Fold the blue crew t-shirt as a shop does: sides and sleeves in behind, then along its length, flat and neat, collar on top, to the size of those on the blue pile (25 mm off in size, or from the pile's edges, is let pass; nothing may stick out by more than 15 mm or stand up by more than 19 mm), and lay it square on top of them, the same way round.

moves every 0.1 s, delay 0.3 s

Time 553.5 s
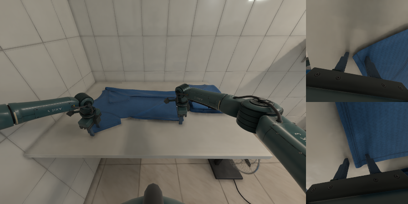C536 R542626375508600503507497600041e574554310 L416625354491599506517496598039e386547289 E500536

hold
R500504499499500500497
hold
R500504498499500500490 L499504498499500501490
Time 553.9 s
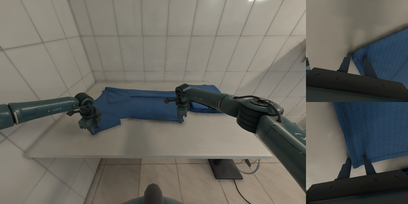C536 R542626375509600503507496600029e573554310 L416625353491599506517496598028e386547289 E500536

hold
hold
hold
hold
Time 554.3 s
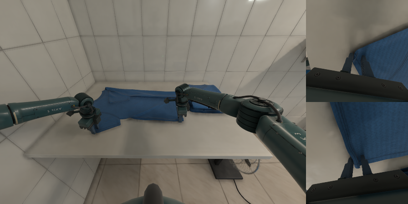C536 R542626375509600503507496600017e573554310 L416625353491599506517496598019e386547289 E500536

L499504499
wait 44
R501505499499500500491 L499504499499500500491
R501504499499500500491 L499504499499500500491
R501504499499500500493 L499504498499500500494
R500505499 L500504498499500501495
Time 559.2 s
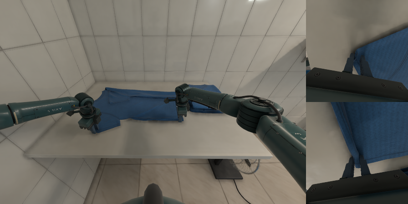C536 R542626375508600503507496600015e574554310 L416624354491599506517496598013e386547289 E500536

hold
R500504499
hold
hold
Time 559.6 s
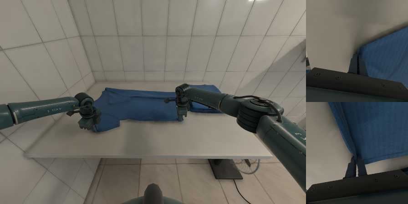C536 R543626375508600503507496600007e574554310 L416624353491599506517496598003e386547289 E500536

hold
hold
hold
hold
hold
hold
hold
hold
L499505499
hold
R500505499
L499504499
hold
R500504499
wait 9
R500505500
hold
R500504499 L499505499
hold
R500504499499500499495
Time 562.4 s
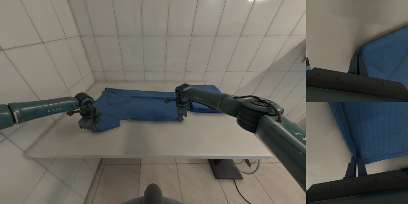C536 R543626375508600503507497600006e573554310 L416624353491599506517496598003e386547289 E500536

L499504499
hold
R500505500500500500500
hold
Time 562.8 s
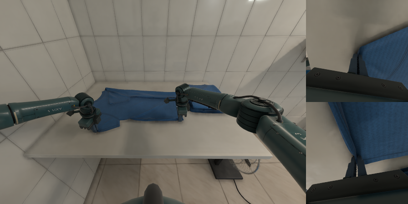C536 R542626375509600503507497600003e573554310 L416624354491599506517496598003e386547289 E500536

R500504499
hold
hold
hold
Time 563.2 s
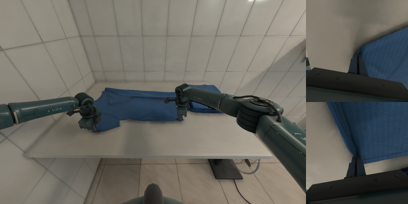C536 R542626375509600503507496600003e574554310 L416624354491599506517496598003e386547289 E500536

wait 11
R500503498 L499502498
R500501496499500500500 L498500497
R499499495 L498497496499500501500
R499497495499501500500 L498493496
R499495494 L497491497500500502500
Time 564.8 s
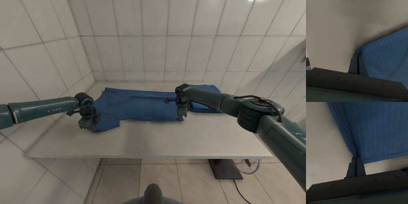C536 R542625374509600503507497600003e574554309 L416624353490599505517496598003e386547288 E500536

R498493493499500500500 L497490497
R498493492499500500500 L498490497500500502500
R498494491499501500500 L498489497500501502500
R497495489498501500500 L497488496500501502500
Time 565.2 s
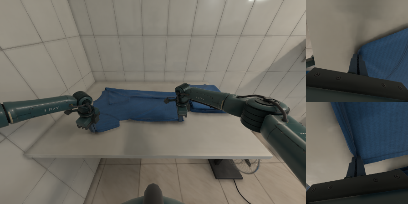C536 R542623371509600502507498600003e577553309 L415621351488599505517497598003e384545287 E500536

R497495488498501500500 L496488497500500502500
R497495488498501500500 L496488497500501502500
R496495486498502500500 L497487496500501502500
R495495485498502500500 L497486496501501502500
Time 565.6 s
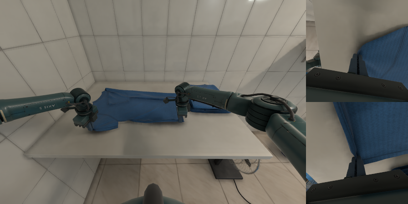C536 R541621367509600499509500600003e580551308 L414616350485599505518498598003e383543286 E500536

R495495484498501501500 L496486496501501503500
R495495483498501501500 L496486497
R495495483498502500500 L496486497500501502500
R494495483498502500500 L495486497500501503500
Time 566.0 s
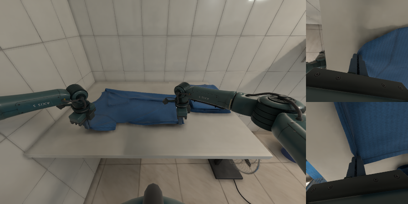C536 R539619360509600497511502599003e583550307 L412610348482598507520497598003e382540283 E500536

R494496482498501500500 L495486498500501503500
R495496482498501500500 L496487499500501502500
R495496483498502500500 L496486500501501502500
R494496483 L497486500501501503500
